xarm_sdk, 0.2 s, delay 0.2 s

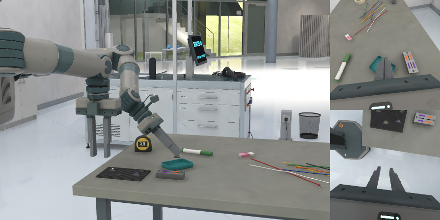R 546 -143 143, 0 0 -100, 100 -8 0, 33. L 723 180 65, 71 -6 -71, -9 -100 0, 1. Camera 1003 -1375 507, -20 96 -18, 98 20 -1
right.set_servo_cartesian([545.9, -142.6, 143.1, 179.9, 0.3, 85.2])
right.set_gripper_position(221)
left.set_servo_cartesian([723.0, 180.0, 64.8, 179.9, -45.2, -4.9])
left.set_gripper_position(6)

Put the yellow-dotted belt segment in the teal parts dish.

right.set_servo_cartesian([546.0, -142.8, 142.6, 180.0, 0.3, 85.2])
left.set_servo_cartesian([720.1, 197.5, 48.1, 180.0, -45.1, -5.0])
left.set_gripper_position(8)
